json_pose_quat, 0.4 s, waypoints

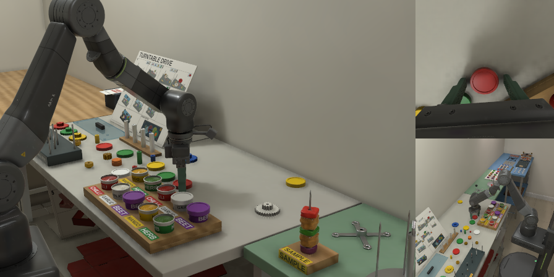R 572 102 13, 0 0 -100, -42 -91 0, 74. Base. Camera -24 -1276 629, 42 85 -31, 89 -45 -2
{"arm": {"position": [0.572, 0.102, 0.013], "rotation": [0.002, 0.977, -0.215, -0.001], "gripper": 0.074}, "base": [0.000, 0.000, 0.000]}

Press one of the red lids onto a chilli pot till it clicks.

{"arm": {"position": [0.572, 0.103, 0.013], "gripper": 0.045}}
